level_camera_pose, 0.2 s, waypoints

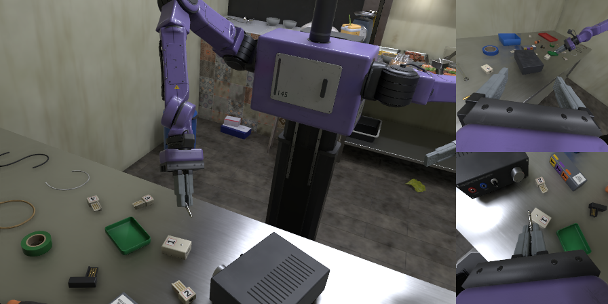R -62 544 686, 14 79 -60, -88 -17 -44, 8. L 487 387 632, -91 30 -29, -31 -3 95, 94. Base. Camera 645, 4 51 86, 100 -7 0
R484636422514579440412483456008 L622597408409530471469497595094 B500500500

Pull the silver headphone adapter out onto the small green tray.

R456636426508581443402496481000 B500500499
